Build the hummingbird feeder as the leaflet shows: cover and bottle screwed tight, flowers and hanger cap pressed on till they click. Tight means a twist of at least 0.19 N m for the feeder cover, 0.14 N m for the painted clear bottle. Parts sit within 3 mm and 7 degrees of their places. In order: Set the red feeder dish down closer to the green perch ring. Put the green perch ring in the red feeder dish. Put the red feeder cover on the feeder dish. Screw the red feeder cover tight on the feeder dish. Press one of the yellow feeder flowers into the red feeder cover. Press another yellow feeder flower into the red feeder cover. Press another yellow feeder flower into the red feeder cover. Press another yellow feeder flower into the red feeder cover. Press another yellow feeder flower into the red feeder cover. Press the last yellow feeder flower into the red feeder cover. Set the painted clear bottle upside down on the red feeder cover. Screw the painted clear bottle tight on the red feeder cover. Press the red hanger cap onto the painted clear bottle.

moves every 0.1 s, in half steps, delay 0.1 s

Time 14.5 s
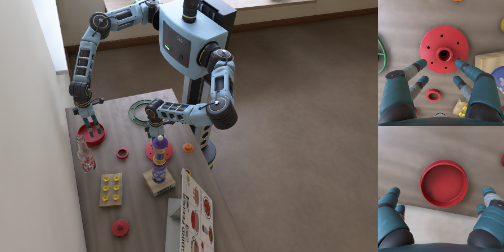C551 R408769467501600500557500418112t519421623i519579623m481579623r481421623e420681535 L488769446500600500537500407050t519533631i519467631m481467631r481533631e548678415

hold
R501498503
hold
L501498503
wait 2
R501518498 L510512503t500498499i500504499m500503499r500497499e505516498
R503536495 L517530502t500491498i500514497m500514497r500486497
R505552491 L524544502t500498500i500504499m500504499r500496499e515538502
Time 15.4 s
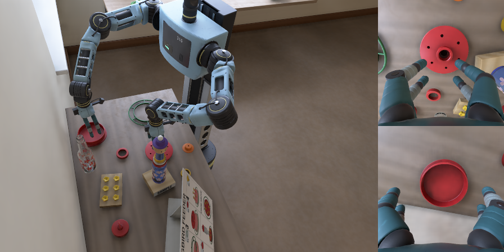C551 R408770466500600500557500418112t519421623i519579623m481579623r481421623e420681535 L488769446500600500536500407049t519532631i519467631m481467631r481532631e548678415

R503554490 L523548499t500490499i500515497m500515497r500485497e515538502
R504552493 L521544500t500501501i500497501m500497501r500503501e512536502
R501546498 L513540501e505532503
R502538501 L505534503e499524502
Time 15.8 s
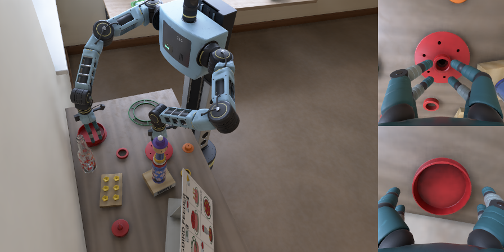C551 R408779465501600501557500418112t519421623i519579623m481579623r481421623e424689531 L492778446500600500536500407030t519524630i519479629m481479629r481521629e550685415

R501532503 L503530504
R501522503 L501520503
R501510503
hold
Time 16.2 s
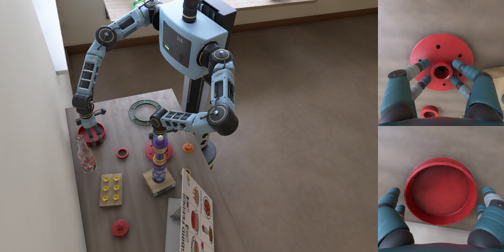C551 R408785464501600500557500418112t519421623i519579623m481579623r481421623e426694529 L493783446500600500536500407040t519528631i519472631m481472631r481527631e550688415

hold
hold
Rt500505504i500494504m500494504r500507505 Lt500495500i500506500m500505500r500495500
Rt500511507i500488507m500488507r500513508 Lt500488500i500512500m500511500r500489500
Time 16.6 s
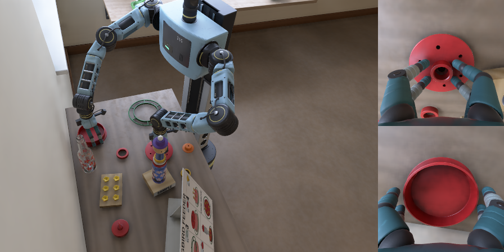C551 R408786464500600500557500418112t519421623i519579623m481579623r481421623e426694529 L493783446500600500536500407040t519528631i519472631m481472631r481527631e550688415

Rt500512507i500488507m500488507r500514507 Lm500511500r500489500
Rt500511505i500489505m500489505r500507504 Lt500490500i500510500m500511500r500489500
Rt500504501i500494502m500495502r500508503 Lt500497498i500507497m500507497r500493497
Rt500512504i500480506m500481506r500522506 Lt500490495i500517492m500518492r500483492
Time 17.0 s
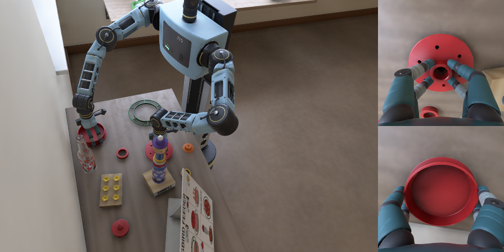C551 R408785464500600500557500418112t519429629i519572628m481571628r481429629e426694529 L493783446500600500536500407022t519518632i519481632m481480632r481520632e550688415

Rt500522505i500466507m500467507r500536507 Lt500484492i500527486m500527486r500473486
Rt500524506i500463507m500464507r500538507 Lt500483492m500527487r500473486
Lr500473486
Rm500465507 Li500526487r500473486
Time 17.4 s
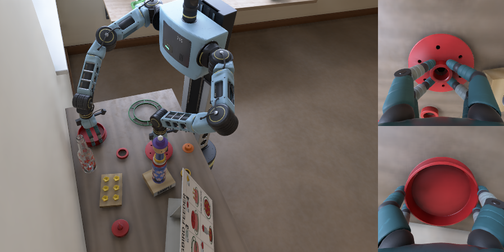C551 R408785464500600500557500418112t519432629i519570628m481570628r481432629e426694530 L493783446500600500536500407017t519516629i519483630m481482630r481518630e550688415

Lm500526487r500473486
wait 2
R503480504 L499476502
R507460504 L498450504
R525444509 L491420509
R552444517500496500500 L484406512
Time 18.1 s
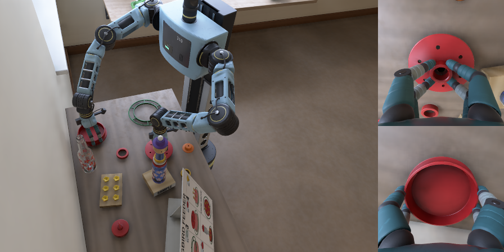C551 R408783464500600500557500418112t520432629i519570628m481570629r481432629e425691530 L493780446500600500536500407017t519516629i519483630m481482630r481518630e551687415

R585460529500492500500 L481414514
R606480536500490500500 L482432513
R602500534500490500500 L488460509
R581512527501492498500
